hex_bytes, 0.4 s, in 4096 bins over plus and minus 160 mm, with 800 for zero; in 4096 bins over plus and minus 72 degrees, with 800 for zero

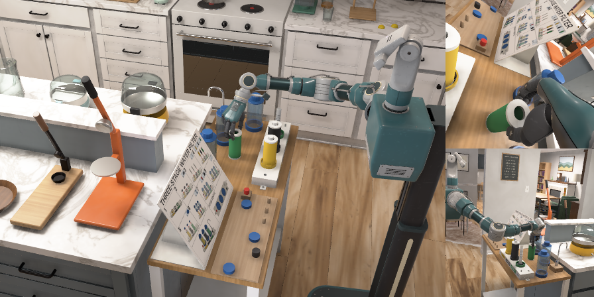R 71 1206 1702, 0 100 0, -57 0 -82, 46, tips 15 14 124, 24 75 125, 7 75 125, -10 40 61, -21 39 55. Base. Camera 2185, 1 60 80, 100 -2 0

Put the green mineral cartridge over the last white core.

8836F4568800800800AC780080080080080080080080080080280A7CE7FC80E7E8800800800
